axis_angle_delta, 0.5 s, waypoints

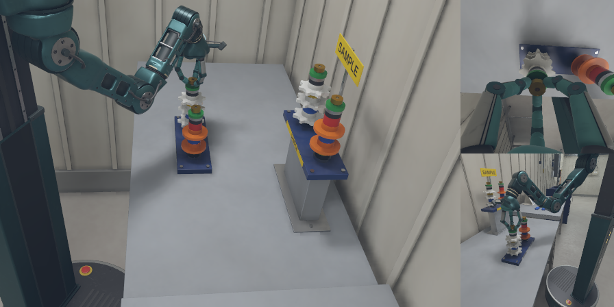R 196 519 212, 0 0 -100, 1 -100 0, 24, tips 0 -20 152, 18 10 153, -17 10 152. Base. Camera 728 -744 995, -22 75 -62, 93 35 9

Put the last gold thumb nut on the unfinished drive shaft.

position: 0.0 0.0 -0.2; rotation: -0.15 -0.33 -0.93 0.4; gripper: 2.7; thumb: 0.0 -0.2 0.0; index: 0.1 0.0 0.0; middle: -0.1 0.1 0.0
base: 0.0 0.0 0.0
